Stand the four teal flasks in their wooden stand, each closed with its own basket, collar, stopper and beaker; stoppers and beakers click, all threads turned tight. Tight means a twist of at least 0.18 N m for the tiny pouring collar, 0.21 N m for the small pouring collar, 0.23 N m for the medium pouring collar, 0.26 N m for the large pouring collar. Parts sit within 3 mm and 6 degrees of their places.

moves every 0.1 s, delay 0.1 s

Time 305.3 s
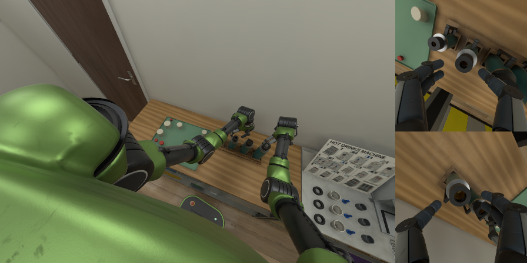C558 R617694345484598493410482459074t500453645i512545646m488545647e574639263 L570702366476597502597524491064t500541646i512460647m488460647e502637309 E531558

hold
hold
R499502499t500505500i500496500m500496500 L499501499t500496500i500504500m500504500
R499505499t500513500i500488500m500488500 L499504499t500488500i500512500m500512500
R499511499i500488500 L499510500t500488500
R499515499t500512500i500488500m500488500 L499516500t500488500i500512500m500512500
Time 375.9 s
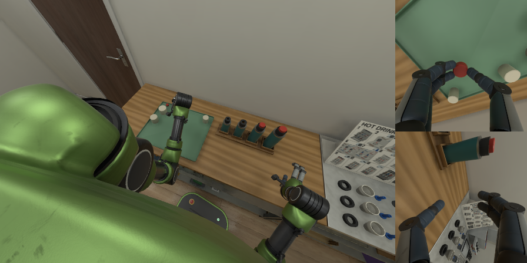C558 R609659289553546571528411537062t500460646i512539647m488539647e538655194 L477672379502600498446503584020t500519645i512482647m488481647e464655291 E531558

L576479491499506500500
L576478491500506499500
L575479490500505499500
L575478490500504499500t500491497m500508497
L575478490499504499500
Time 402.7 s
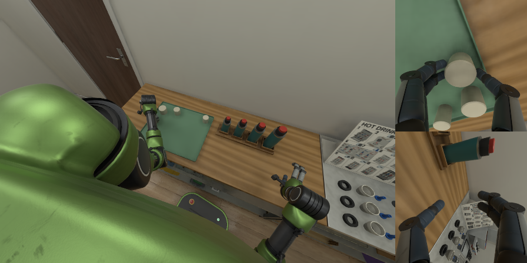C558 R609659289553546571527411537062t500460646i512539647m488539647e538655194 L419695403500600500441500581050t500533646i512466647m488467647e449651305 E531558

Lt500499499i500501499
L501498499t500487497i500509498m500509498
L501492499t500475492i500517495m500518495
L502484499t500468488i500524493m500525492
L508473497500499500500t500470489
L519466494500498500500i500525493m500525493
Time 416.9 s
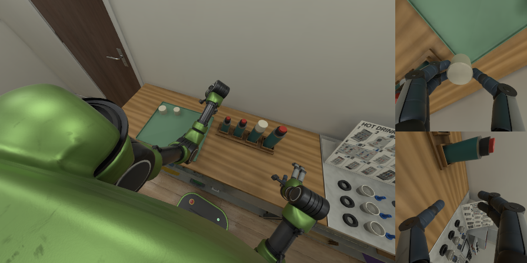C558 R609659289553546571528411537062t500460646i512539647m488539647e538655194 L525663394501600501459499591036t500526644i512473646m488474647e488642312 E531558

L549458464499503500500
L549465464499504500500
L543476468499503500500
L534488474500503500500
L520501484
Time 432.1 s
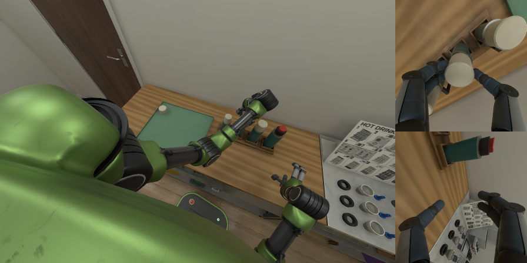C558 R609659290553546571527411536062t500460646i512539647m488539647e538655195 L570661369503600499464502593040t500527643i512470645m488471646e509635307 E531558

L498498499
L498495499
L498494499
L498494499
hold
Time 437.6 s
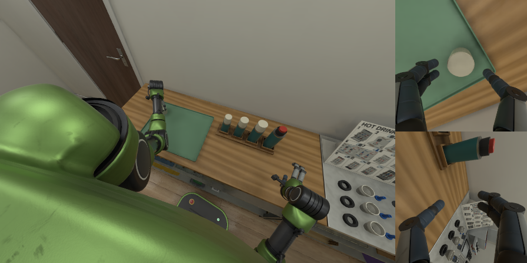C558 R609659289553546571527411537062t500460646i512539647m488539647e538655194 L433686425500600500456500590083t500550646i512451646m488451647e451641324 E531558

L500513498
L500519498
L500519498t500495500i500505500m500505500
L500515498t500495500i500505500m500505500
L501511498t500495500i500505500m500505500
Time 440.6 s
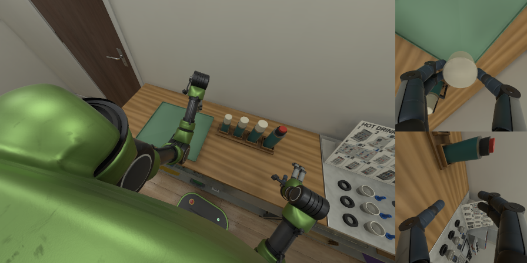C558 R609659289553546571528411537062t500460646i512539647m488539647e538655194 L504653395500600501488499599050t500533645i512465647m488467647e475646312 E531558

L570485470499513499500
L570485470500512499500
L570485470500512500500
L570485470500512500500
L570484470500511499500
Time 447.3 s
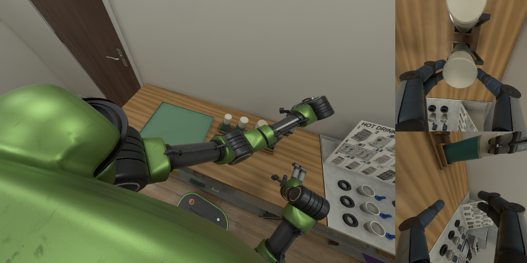C558 R609659289553546571528411537062t500460646i512539647m488539647e537655194 L617651347496600500541502591050t500533644i512465647m488466646e532612300 E531558

L498496499t500502500i500498500m500498500
L499491499t500503500i500497500m500497500
L498484499t500505500i500495500m500495500
L497475499t500516500i500487500m500486500
L494468497t500521500i500482499m500481499
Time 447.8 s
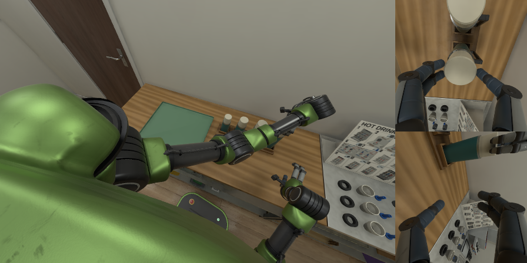C558 R609659289553546571528411536062t500460646i512539647m488539647e537655194 L617648347496600500541502591058t500537645i512461647m488462647e533611300 E531558

L482466492t500517500
L469469485t500509500m500491499
L456479478i500497500
L449488475
L446496473
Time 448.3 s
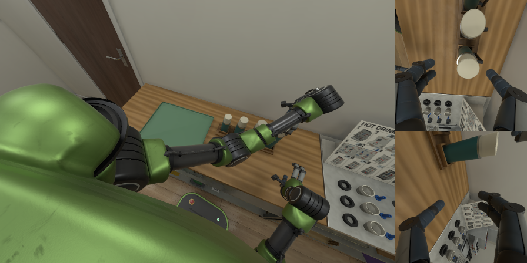C558 R609659289553546571528411537062t500460646i512539647m488539647e537655194 L606635342497600500541501591096t500557645i512444646m488444646e527620297 E531558

L447499474
L452500476499500501500
L458500480
L466500484
L475500488
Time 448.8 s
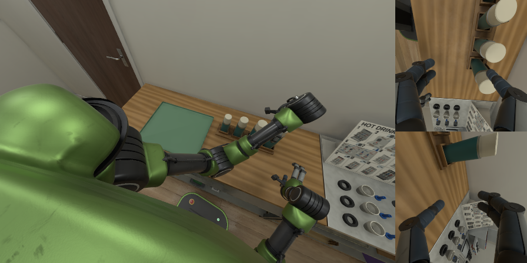C558 R609659289553546571528411536062t500460646i512539647m488539647e537655194 L587635333497600500541501591096t500557645i512444647m488444646e518632293 E531558

L485500492
hold
L497500499
hold
hold
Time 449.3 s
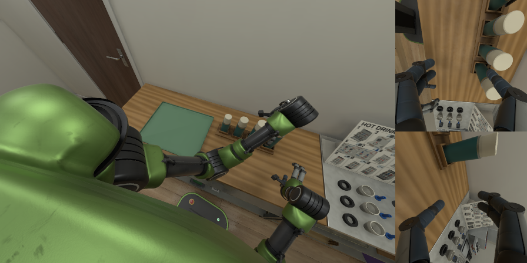C558 R609659289553546571528411537062t500460646i512539647m488539647e537655194 L581635329497600499541502591096t500557645i512444647m488444646e515635291 E531558

hold
hold
hold
hold
hold
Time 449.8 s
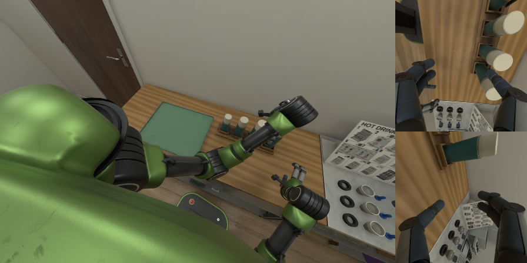C558 R609659289553546571528411536062t500460646i512539647m488539647e537655194 L581635330496600499541502591096t500557645i512444647m488444646e515635291 E531558

hold
hold
hold
hold
hold
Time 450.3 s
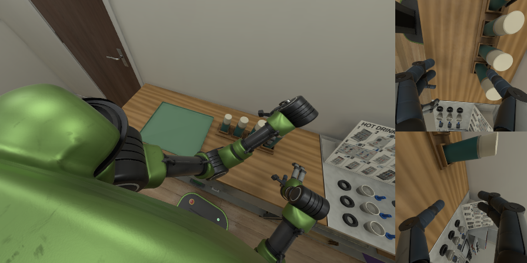C558 R609659289553546571528411537062t500460646i512539647m488539647e537655194 L581635330496600499541502591096t500557645i512444647m488444646e515635291 E531558

done
